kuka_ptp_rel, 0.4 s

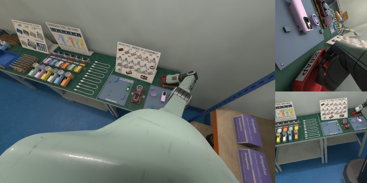R joints 20 49 26 46 -82 -145, 744 -78 822, 45 13 -88, -27 96 0, 4, tips 22 39 129, 24 71 131, 8 54 75, -13 51 67. Torso joints 686. Base. Head 19 60. Camera 94 21 1649, 47 16 -87, 32 -95 0

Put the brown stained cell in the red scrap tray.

PTP_REL {A1 0.00, A2 0.79, A3 -2.00, A4 0.12, A5 0.85, A6 -0.86}
GRIP(0.0)
